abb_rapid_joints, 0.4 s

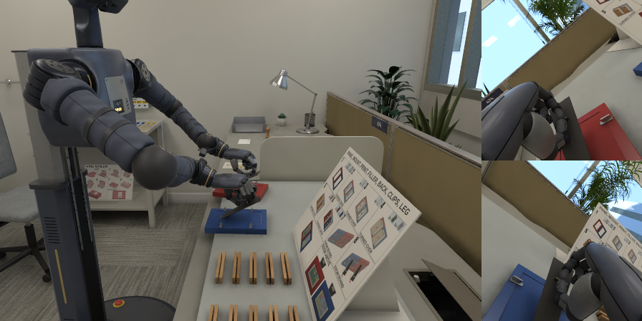R joints 61 21 -108 108 -13 -88 107, 511 -13 103, 50 1 -87, 87 3 50, 0, tips 18 39 106, 19 53 108, 7 44 67, -9 40 60, -21 40 54. L joints 13 63 -53 119 -25 -38 87, 495 243 102, 48 -9 -87, -86 17 -49, 0, tips 18 -39 106, 19 -53 108, 7 -44 67, -10 -40 60, -21 -39 54. Torso joints 726. Base. Camera 600 -990 541, -11 95 -29, 99 11 -1
T_ROB_R: MoveAbsJ [60.9,21.4,-108.2,108.1,-12.7,-88.0,106.7], vmax, fine, tool0;
T_ROB_R: g_MoveTo 0.0;
T_ROB_R: Set_thumb [17.6,39.0,106.4];
T_ROB_R: Set_index [19.0,52.6,108.3];
T_ROB_R: Set_middle [6.6,43.5,67.2];
T_ROB_R: Set_ring [-9.5,39.9,60.0];
T_ROB_R: Set_little [-20.8,39.7,54.4];
T_ROB_L: MoveAbsJ [13.1,63.2,-53.3,118.8,-25.4,-38.2,86.6], vmax, fine, tool0;
T_ROB_L: g_MoveTo 0.0;
T_ROB_L: Set_thumb [17.9,-39.2,106.3];
T_ROB_L: Set_index [19.1,-52.8,108.2];
T_ROB_L: Set_middle [6.7,-43.7,67.4];
T_ROB_L: Set_ring [-9.6,-39.8,59.9];
T_ROB_L: Set_little [-21.1,-39.2,54.3];
Set_torso [726.4];
Set_base [0.0,0.0,0.0];

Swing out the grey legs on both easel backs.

T_ROB_R: MoveAbsJ [59.4,20.4,-111.5,108.7,-22.7,-93.5,109.0], vmax, fine, tool0;
T_ROB_R: g_MoveTo 0.5;
T_ROB_R: Set_thumb [17.5,37.4,106.5];
T_ROB_R: Set_index [19.0,54.0,108.4];
T_ROB_R: Set_middle [6.6,43.5,67.8];
T_ROB_R: Set_ring [-9.5,39.9,60.5];
T_ROB_R: Set_little [-20.6,39.6,53.6];
T_ROB_L: MoveAbsJ [3.0,62.4,-46.7,119.2,-46.2,-37.2,100.3], vmax, fine, tool0;
T_ROB_L: Set_thumb [17.8,-37.6,106.3];
T_ROB_L: Set_index [19.0,-54.3,108.3];
T_ROB_L: Set_middle [6.7,-43.7,68.0];
T_ROB_L: Set_ring [-9.7,-40.0,59.6];
T_ROB_L: Set_little [-20.7,-39.1,54.1];
Set_base [-0.1,0.0,0.0];
